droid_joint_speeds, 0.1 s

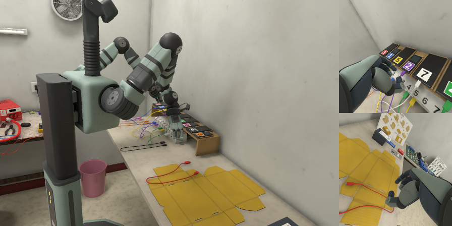R joints 145 10 27 135 61 -32 119, 324 -290 192, 9 -6 -99, -52 -86 1, 14, tips 14 21 91, 14 59 92, 6 36 62, -8 33 55. L joints 134 -2 27 105 43 10 70, 593 135 202, 41 -29 -87, -58 -82 0, 11, tips 14 -23 90, 15 -56 92, 5 -36 62, -8 -34 55. Torso joints 752. Base. Camera -348 -921 647, 65 68 -33, 74 -67 8

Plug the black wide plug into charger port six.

[-0.01, -0.02, 0.02, -0.01, 0.00, -0.02, 0.01, 0.83, 0.000, 0.000, 0.000, 0.000, 0.000, 0.000, 0.000, 0.000, 0.000, 0.000, 0.000, 0.000, -0.01, 0.02, -0.01, 0.00, -0.02, 0.01, -0.02, 0.86, 0.000, 0.000, 0.000, 0.000, 0.000, 0.000, 0.000, 0.000, 0.000, 0.000, 0.000, 0.000, 0.000, 0.005, 0.016, 0.02]
